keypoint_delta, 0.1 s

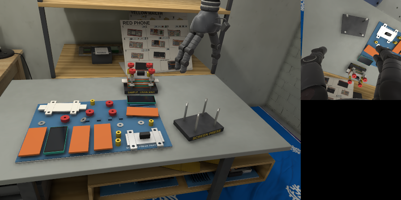R 197 280 742, 0 100 -1, -85 0 -53, 145, tips 0 -84 178, 15 83 179, -15 83 179. Base. Camera 522, 4 52 85, 100 -7 0

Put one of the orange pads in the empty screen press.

R455525505505500480491499524t500501498i500498499m500498499 B500500500
